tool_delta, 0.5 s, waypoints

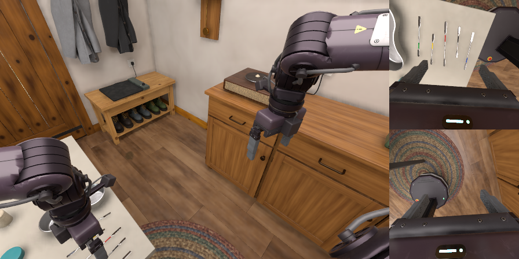R 200 339 345, 0 100 0, 90 0 43, 110. L -264 498 176, -6 100 -8, 78 0 -63, 110. Base. Camera 617, 0 63 78, 100 0 0

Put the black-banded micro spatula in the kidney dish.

R500500500500500500500 L517509531500511498453 B500500500
